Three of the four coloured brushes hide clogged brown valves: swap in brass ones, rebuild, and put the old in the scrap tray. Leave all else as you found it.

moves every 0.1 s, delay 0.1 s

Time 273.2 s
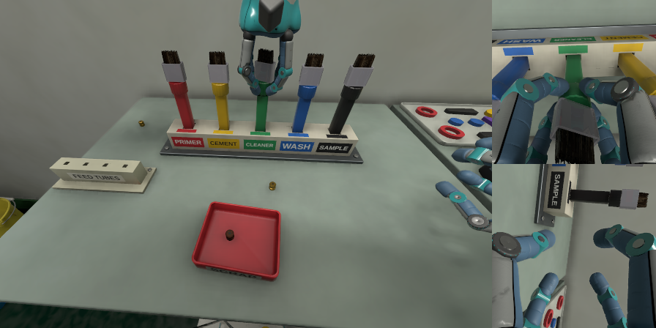C546 R566539288461526588557432546049t500469623i532500623m500532623r469500623e615524173 L508533328500600500423500436021t500516623i515500622m500481623r481500623e437467315 E512546

Lt499482490i478500487m498526484r528500483
Lt500494497i492500497m499510496r511500496
Lt500501500i501500500m500499500r499500500
Lt500502500i502500500m500498500r498500500
L500499500t500503500i503500500m500497500r497500500
Lt500503499i503500499m500497499r497500499
Lt500506500i506500500m500495500r495500500
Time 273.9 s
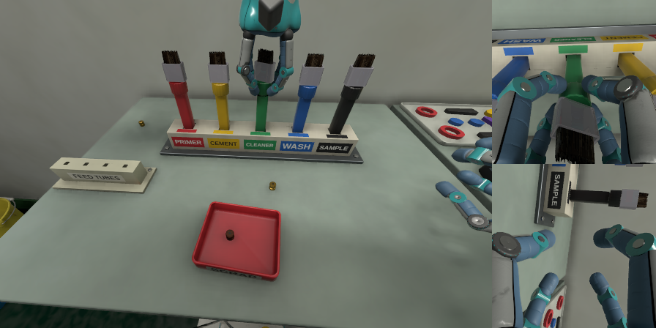C546 R566539288461526588557432546049t500469623i532500623m500532623r469500623e615524173 L508533328500600500423500436028t500519623i518500623m500478623r478500624e437467315 E512546

Lt500505500m500497500r497500500
Lr499500500
hold
L500499499500496500500i501500500
L500499499500477500500
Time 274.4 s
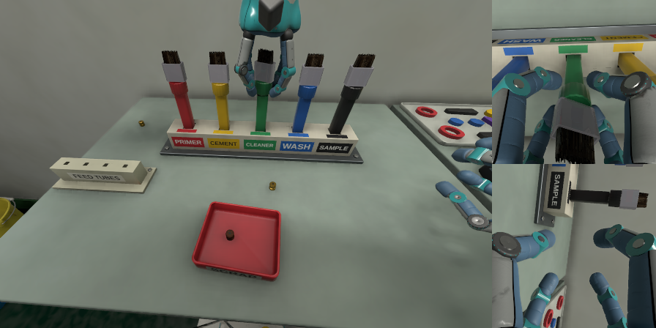C546 R566539288461526588557432546049t500469623i532500623m500532623r469500623e615524173 L508533328500600500424500435036t500525623i524500623m500475623r475500623e437467315 E512546

L500499499501457500500
L500498499501447499500
L499498500501445499500
L499499500500444499500
L500499500500444500500
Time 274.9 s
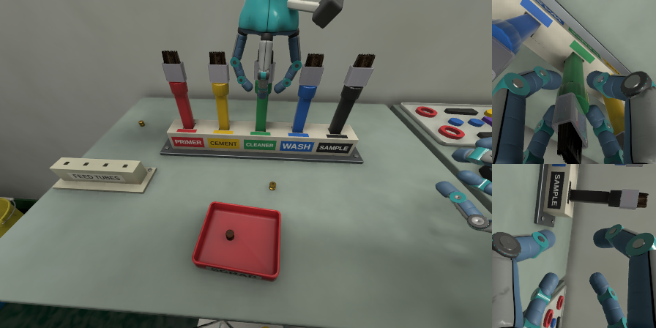C546 R566539288461526588557432546049t500469623i532500623m500532623r469500623e615524173 L508533328500600500497500400036t500525623i524500623m500475623r475500623e437467315 E512546

L500499499501443500500
L500498499501444500500
L500498499501444499500
L500499499501444499500e499497500
L500499500501445499500
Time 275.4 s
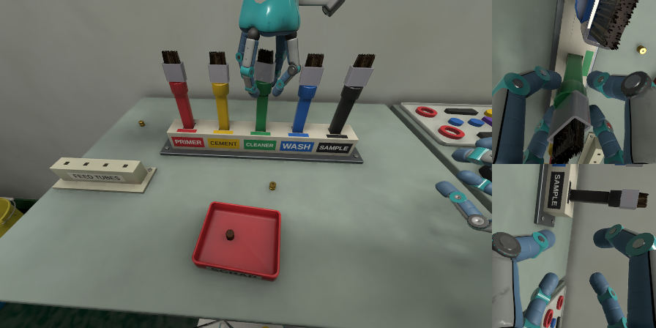C546 R566539288461526588557432546049t500469623i532500623m500532623r469500623e615524173 L508533328500600500585500448036t500525623i524500623m500475623r475500623e437468315 E512546

L500498500500444500500
L499499499500444500500
L500499499501445499500
L500499499501445499500
L500498499501444500500
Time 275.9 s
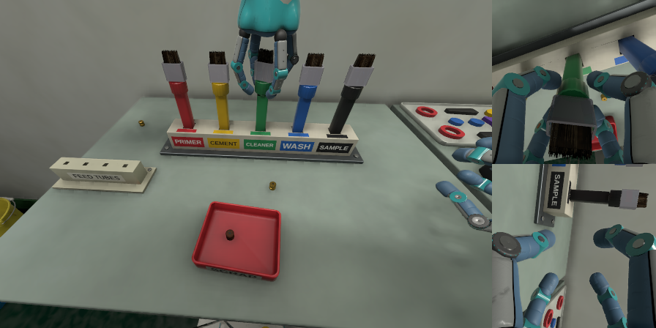C546 R566539288461526588557432546049t500469623i532500623m500532623r469500623e615524173 L508533328500600500588500547036t500525623i524500623m500475623r475500623e437467315 E512546

L499499500500444500500
L500499500501444499500
L500499499501444499500
L500498499500444500500
L500499500500445500500
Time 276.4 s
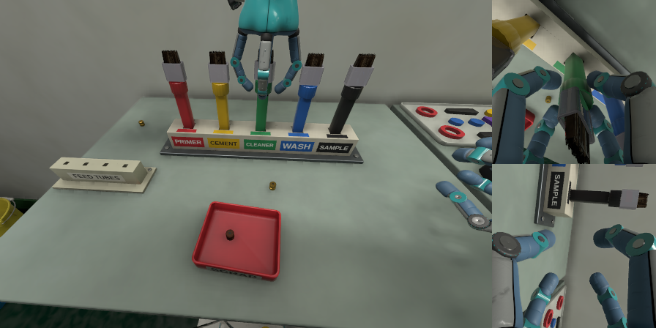C546 R566539288461526588557432546049t500469623i532500623m500532623r469500623e615524173 L508533328500600500504500600036t500525623i524500623m500475623r475500623e437467315 E512546

L500499500501447500500
L500499499501467500500
L500498499500489500500
hold
hold
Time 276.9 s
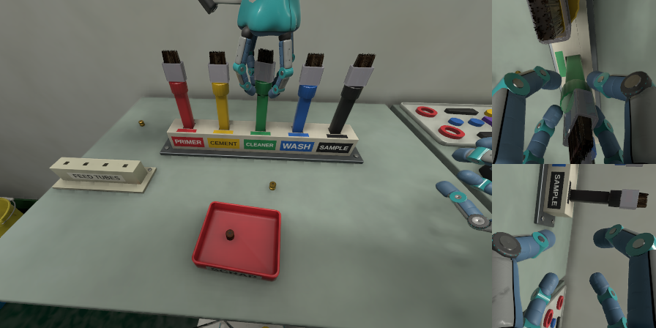C546 R566539288461526588557432546049t500469623i532500623m500532623r469500623e615524173 L508532328500600500446500584036t500525623i524500623m500475623r475500623e437467315 E512546

Lt500496500i496500500m500504500r505500500
L500499499500502500500t500495500m500505500
L500499499500503500500t500495500i496500500m500505500r505500500
L499499499500507500500t500495500i495500500m500506500r506500500
L499499499500525500500t500495500m500505500r506500500
L500499499500545500500t500499500i495500500m500503500r501500500
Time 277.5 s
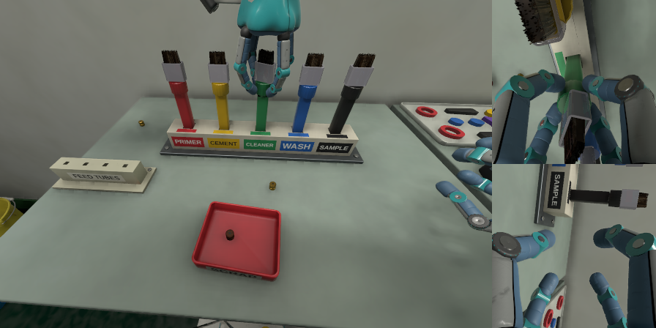C546 R566539288461526588557432546049t500469623i532500623m500532623r469500623e615524173 L508532328500600500455500589026t500519624i520500623m500480624r480500624e437467315 E512546

L500499499499554500500t500493497i492500497m500510496r510500496
L500499500499556501500t500481489i475500485m500527484r527500483
L500499500500556500500t500472481i464500471m500538470r539500469
L500499499500556500500t500477485i470500478m500532477r533500477
L500498499500556500500t500478486i470500479r532500478
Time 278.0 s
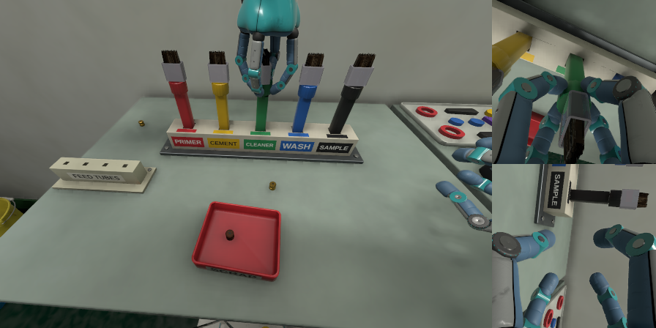C546 R566539288461526588557432546049t500469623i532500623m500532623r469500623e615524173 L508533328500600500551500586021t500517623i517500622m500482623r483500623e437467314 E512546

L500498499500556501500i471500480m500531478
L500498500499555501500
L500498500499556501500
L500498499500557500500
L499499499500556500500
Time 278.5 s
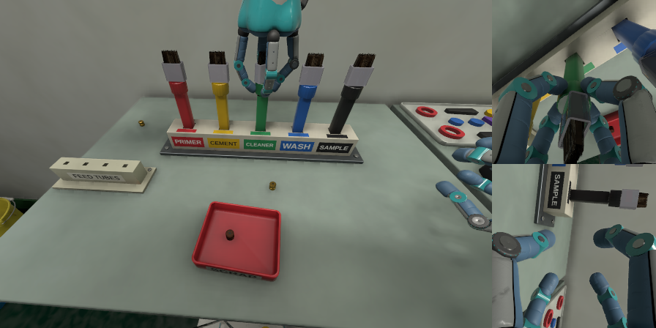C546 R566539288461526588557432546049t500469623i532500623m500532623r469500623e615524173 L508533328500600500600500499021t500517622i517500622m500482623r483500623e438467314 E512546

L499499499499555500500
L500499499499555501500
L500499500500556501500
L500498500500556500500
L500498499499556500500
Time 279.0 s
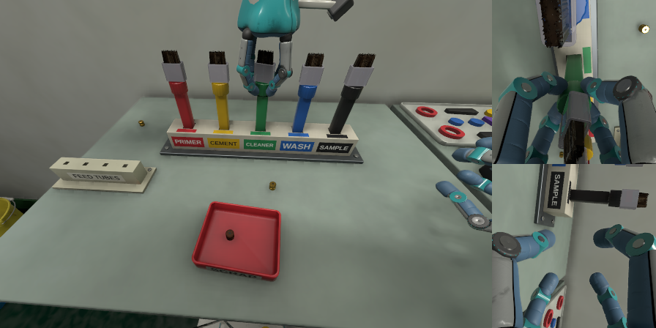C546 R566539288461526588557432546049t500469623i532500623m500532623r469500623e615524173 L508533328500600501550501413021t500517622i517500622m500482623r483500623e437467315 E512546

L500499499499556501500
L500499499500556501500
L500498499500556500500
L499498499499556500500
L499499500499552501500
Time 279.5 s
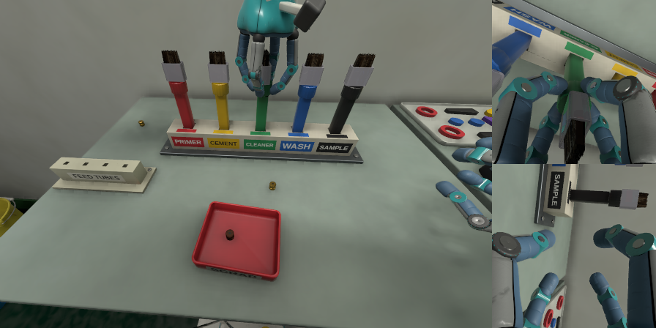C546 R566539288461526588557432546049t500469623i532500623m500532623r469500623e615524173 L508533328500600500450501413021t500517622i517500622m500482623r483500623e437467315 E512546

L500499500500533501500
hold
L500498499500502500500
hold
Lt500483491i477500486m500525485r525500485
Lt500494497i491500496m500509496r509500496
Lt500501500i501500500m500499500r499500500
Lt500502500i502500500m500498500r498500500
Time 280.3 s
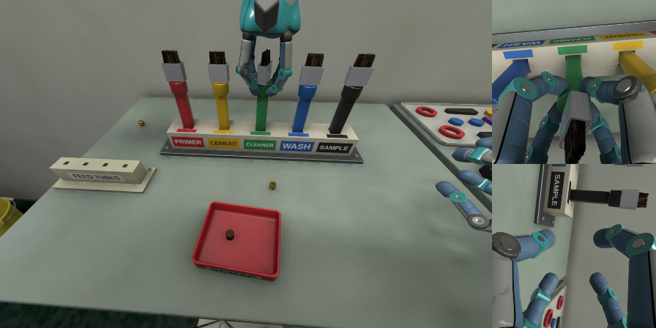C546 R566539288461526588557432546049t500469623i532500623m500532623r469500623e615524173 L508533328500600500420500440023t500518623i518500622m500482623r482500623e437467315 E512546

Lt500503500i503500500m500497500r497500500
Lt500504500i503500500m500497500r497500500
Lt500505500i505500500m500495500r495500500
Lt500503500m500496500r496500500
Lm500498500
hold
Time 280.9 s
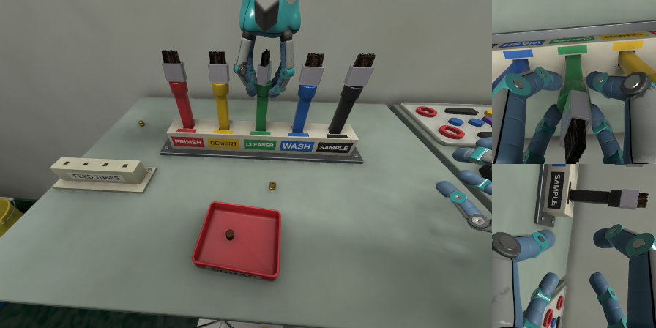C546 R566539288461526588557432546049t500469623i532500623m500532623r469500623e615524173 L508533328500600500420500440035t500524623i524500623m500476623r476500623e437467315 E512546

L500499499500496500500
L500499499500477500500
L500499499500456499500
L500499500501446499500
L499499500501444500500
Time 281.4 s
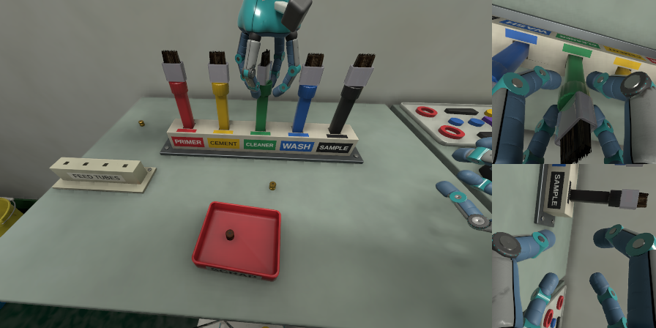C546 R566539288461526588557432546049t500469623i532500623m500532623r469500623e615524173 L508533328500600500454500411035t500524623i525500623m500475623r475500623e437467315 E512546

L499499499501445500500
L500498499501445499500
L500498499500445499500
L500499500500444499500
L500499500501444500500
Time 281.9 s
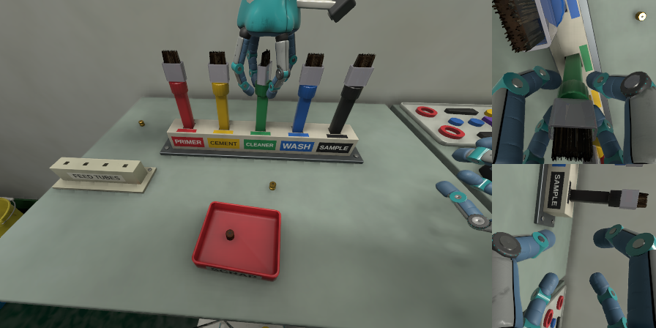C546 R566539288461526588557432546049t500469623i532500623m500532623r469500623e615524173 L508533328500600500553500415035t500524623i525500623m500475623r475500623e437468315 E512546

L500499499501444500500e501497500
L500499499501444499500
L500498499501445499500
L499498499500444499500
L499499500500445500500
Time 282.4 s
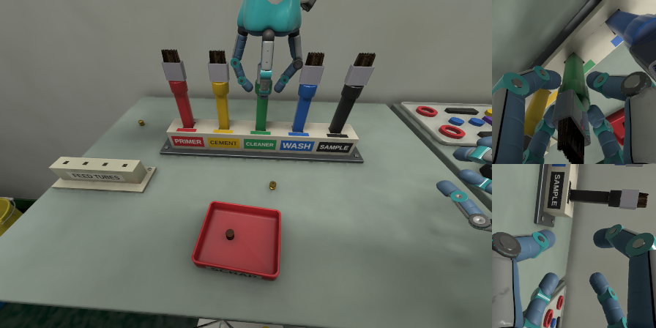C546 R566539288461526588557432546049t500469623i532500623m500532623r469500623e615524173 L508532328500600500600500503035t500524623i525500623m500475623r475500623e437467315 E512546

L500499500500444500500
L501499499501444500500
L500499499501444500500
L499499499501445499500
L500498500501444499500
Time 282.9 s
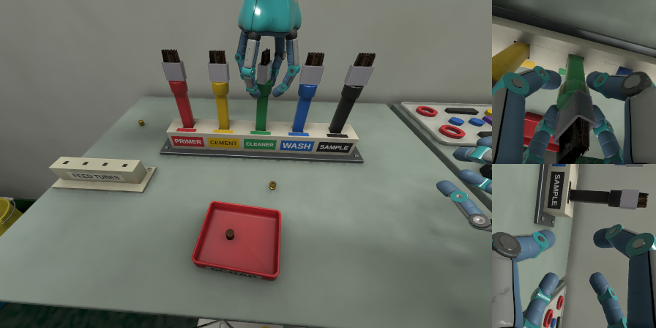C546 R566539288461526588557432546049t500469623i532500623m500532623r469500623e615524173 L508533328500600500547500588035t500524623i525500623m500475623r475500623e438467315 E512546

L500498500500445500500
L500499499500445500500
L500499499501448500500
L500499499501467500500
hold
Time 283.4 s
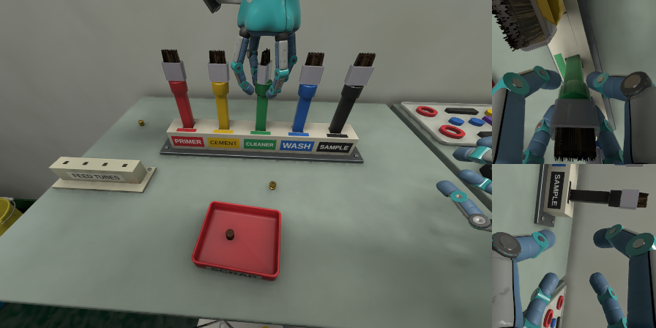C546 R566539288461526588557432546049t500469623i532500623m500532623r469500623e615524173 L508533328500600500454500589035t500524623i525500623m500475623r475500623e437467315 E512546

hold
hold
Lt500495501i496500501m500505500r506500500
L500498500500501500500t500495501
L500498500500503500500t500495500i496500500m500506500r506500500
L500499499500508500500t500494500i494500500m500506500r506500500
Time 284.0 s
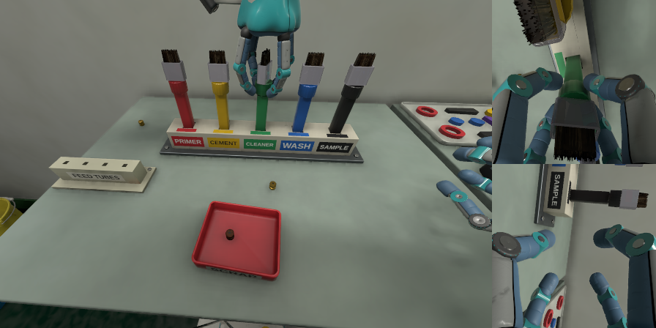C546 R566539288461526588557432546049t500469623i532500623m500532623r469500623e615524173 L508533328500600500451500587028t500520624i522500624m500479623r479500624e438467315 E512546

L500499499500525500500t500493500i494500500m500506500r506500500
L500499499499544500500t500499499i497500499m500501499r501500499
L500499499499554500500t500487493i482500491m500519490r519500490
L499500499500556500500t500476483i468500476m500534475r534500475
L499499499500556500500t500468476i460500465m500542463r542500463
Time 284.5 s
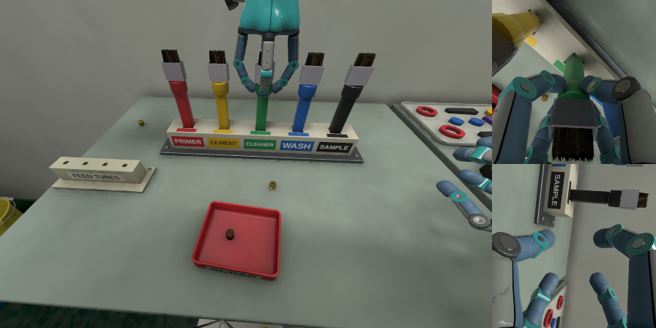C546 R566539288461526588557432546049t500469623i532500623m500532623r469500623e615524173 L508533328500600500516500599022t500518623i518500623m500482623r482500623e437467315 E512546

L500498500500556501500m500541464
L500498500499556501500t500470478i461500467r540500465
L500498499499556501500m500540465
L500498499500556500500
L500498499500556500500
